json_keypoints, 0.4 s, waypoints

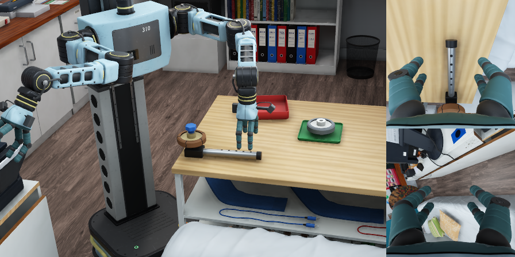R 446 -635 1033, 12 -65 -75, -26 71 -65, 69, tips 19 -43 131, 19 43 131, -19 43 131, -19 -43 131. L 589 122 866, -1 0 -100, 64 -77 0, 99, tips 19 58 131, 19 -58 131, -19 -58 131, -19 58 131. Base. Camera 1891 -964 1769, -74 49 -45, 58 81 -6
{"right": {"points": [432.0, -556.9, 1123.5, 458.1, -666.3, 1062.2, 434.5, -602.8, 1004.0], "thumb": [18.6, -42.9, 131.3], "index": [18.6, 42.7, 131.2], "middle": [-18.6, 42.7, 131.2], "ring": [-18.6, -42.7, 131.2]}, "left": {"points": [589.3, 122.3, 985.9, 626.9, 76.5, 865.7, 550.3, 167.6, 866.0], "thumb": [18.6, 57.6, 131.2], "index": [18.6, -57.6, 131.1], "middle": [-18.6, -57.8, 131.0], "ring": [-18.6, 57.6, 131.0]}, "base": [0.0, 0.0, 0.000]}

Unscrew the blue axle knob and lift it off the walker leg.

{"right": {"points": [571.3, -500.8, 1057.6, 628.7, -615.3, 1054.1, 601.9, -591.2, 972.1], "thumb": [18.6, -43.1, 130.7], "index": [18.6, 42.6, 130.8], "middle": [-18.6, 42.6, 130.8], "ring": [-18.6, -42.6, 130.8]}, "left": {"points": [588.7, 121.4, 977.9, 626.7, 75.7, 857.8, 550.1, 167.0, 858.0], "thumb": [18.6, 57.8, 131.2], "index": [18.6, -58.0, 131.0], "middle": [-18.6, -58.1, 130.9], "ring": [-18.6, 58.0, 130.9]}, "base": [0.0, -0.1, 0.000]}
